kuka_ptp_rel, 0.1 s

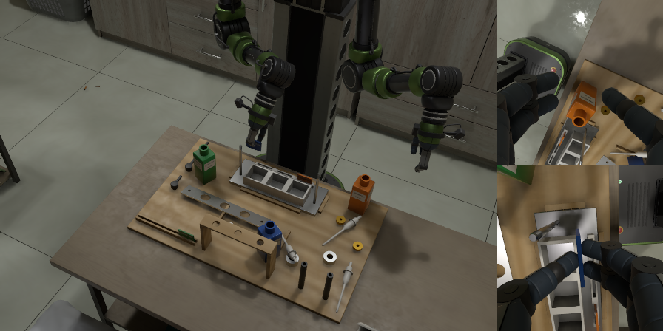R joints -51 0 108 -34 -87 -138, 384 39 154, -1 -16 -99, -100 -2 2, 0, tips 0 -9 145, 12 9 146, -12 8 147. L joints 52 2 126 17 -100 154, 329 503 254, -13 -5 -99, 94 31 -14, 40, tips 0 29 145, 12 -28 147, -12 -28 147. Torso joints 736. Base. Camera 1435 557 1298, -61 -31 -73, -46 89 1

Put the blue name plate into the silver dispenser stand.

R: PTP_REL {A1 -1.40, A2 0.06, A3 -2.99, A4 -1.30, A5 1.79, A6 3.19}
R: GRIP(0.3)
L: GRIP(39.9)
